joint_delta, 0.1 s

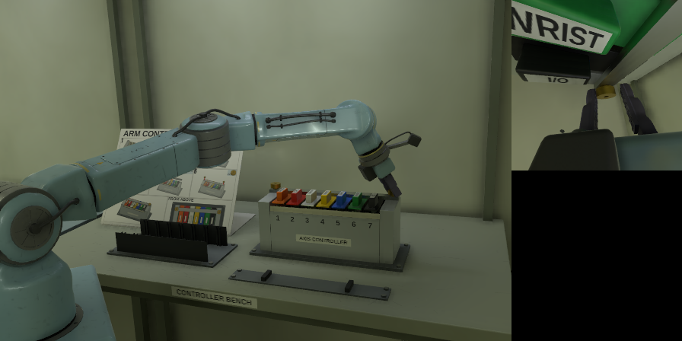R joints -30 81 -83 47 61 73 155, 842 88 156, 49 -11 -87, 21 98 0, 31. Torso joints 582. Camera 124 -851 482, 36 90 -23, 92 -38 -5

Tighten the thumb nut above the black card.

R500498499498497503502507
